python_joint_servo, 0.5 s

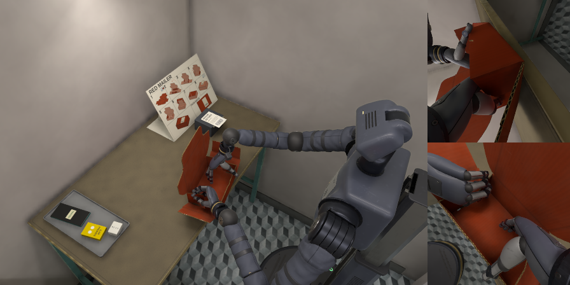R joints 50 9 -47 76 49 -89 17, 544 -5 862, -44 -2 -90, 77 51 -38, 96, tips 16 -16 122, 21 106 124, 4 108 125, -12 108 121, -28 105 102. L joints 10 31 -29 109 15 -33 -55, 584 158 870, 87 23 -43, -26 96 -1, 0, tips 14 -50 121, 20 -61 127, 3 -60 127, -12 -43 118, -28 -52 109. Torso joints 703. Base. Camera 135 765 2019, 36 -59 -73, -84 -54 2
right.servo_j([0.869, 0.165, -0.817, 1.319, 0.856, -1.558, 0.295])
right.gripper.move(0.096)
right.move_thumb(0.016, -0.016, 0.122)
right.move_index(0.021, 0.106, 0.124)
right.move_middle(0.004, 0.108, 0.125)
right.move_ring(-0.012, 0.108, 0.121)
right.move_little(-0.028, 0.105, 0.102)
left.servo_j([0.176, 0.533, -0.508, 1.905, 0.254, -0.570, -0.954])
left.gripper.move(0.000)
left.move_thumb(0.014, -0.050, 0.121)
left.move_index(0.020, -0.061, 0.127)
left.move_middle(0.003, -0.060, 0.127)
left.move_ring(-0.012, -0.043, 0.118)
left.move_little(-0.028, -0.052, 0.109)
torso.move(0.703)
base.move(0.000, 0.000, 0.000)

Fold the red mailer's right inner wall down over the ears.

right.servo_j([0.875, 0.148, -0.823, 1.263, 0.862, -1.551, 0.275])
right.gripper.move(0.091)
right.move_thumb(0.012, 0.008, 0.127)
right.move_middle(0.003, 0.105, 0.126)
right.move_ring(-0.013, 0.105, 0.122)
right.move_little(-0.028, 0.104, 0.102)
left.servo_j([0.124, 0.452, -0.471, 1.856, 0.105, -0.503, -0.959])
left.move_thumb(0.020, -0.080, 0.101)
left.move_index(0.019, -0.032, 0.114)
left.move_middle(0.005, -0.043, 0.119)
left.move_ring(-0.013, -0.047, 0.120)
torso.move(0.702)
base.move(0.000, 0.000, 0.001)
